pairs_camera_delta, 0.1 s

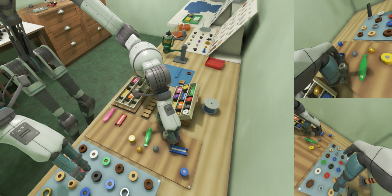R -233 169 415, 3 69 73, 89 31 -33, 119, tips 21 -14 152, 30 130 154, 6 130 155. L 85 158 631, 5 71 70, -45 -61 65, 11, tips 24 -35 134, 26 -79 136, 9 -54 93. Base. Camera 582, -3 -69 -73

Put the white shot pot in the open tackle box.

R: position x=+0 y=+0 z=+0 thumb thumb_x=+0 thumb_y=+0 thumb_z=+0 index index_x=+0 index_y=+0 index_z=+0 middle middle_x=+0 middle_y=+0 middle_z=+0 | L: position x=+0 y=+0 z=+0 grip=-11 thumb thumb_x=+0 thumb_y=-4 thumb_z=-2 index index_x=+1 index_y=+5 index_z=-3 middle middle_x=+0 middle_y=+1 middle_z=-4 | base forward=+0 left=+0 turn_left=+0.0
